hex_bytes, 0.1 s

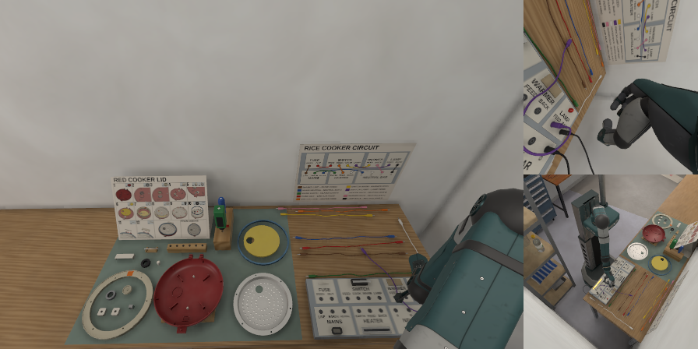R 561 802 392, 66 75 1, 8 -9 99, 12, tips 17 28 106, 17 66 108, 6 43 74. Base. Camera 977, 0 66 75, 100 0 0

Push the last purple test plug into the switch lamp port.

83F8457DF8168A289ADF7800800800800800800800800800800800800
